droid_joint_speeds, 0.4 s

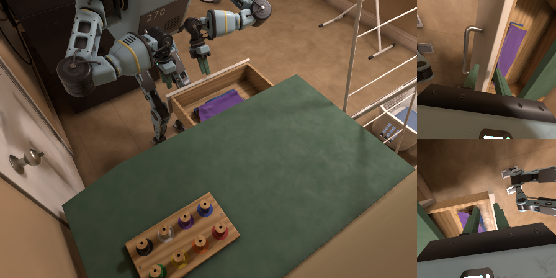R joints 99 49 -90 142 74 -91 12, 306 -173 860, -1 0 -100, -99 16 1, 31. L joints 87 21 -108 137 24 -102 16, 303 48 789, 48 -8 -88, 86 -16 48, 34. Torso joints 409. Base. Camera 1044 -629 1645, -42 40 -81, 68 73 0

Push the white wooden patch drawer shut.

[0.00, 0.00, 0.00, 0.00, 0.00, 0.00, 0.00, 0.71, -0.21, -0.06, -0.66, -0.11, -1.06, -0.14, 0.28, 0.69, -0.001, 0.000, 0.000, 0.000]
